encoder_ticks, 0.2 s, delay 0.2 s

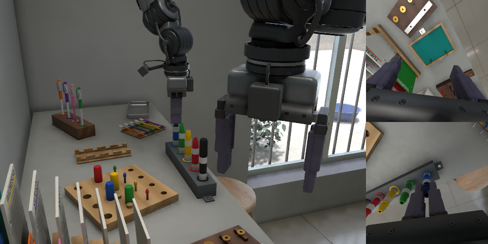R joints -31 68 -55 111 -2 -39 -40, 27 -353 116, 0 0 -100, -87 -49 0, 13. L joints 15 -9 -29 77 -6 -95 36, 463 -13 239, 0 0 -100, 0 100 0, 94. Torso joints 699. Base. Camera 860 63 442, -85 -40 -34, -43 90 1
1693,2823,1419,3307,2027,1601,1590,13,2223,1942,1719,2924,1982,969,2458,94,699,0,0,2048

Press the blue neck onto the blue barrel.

1697,2814,1419,3294,2024,1606,1586,0,2223,1942,1719,2924,1982,969,2458,94,699,0,0,2048
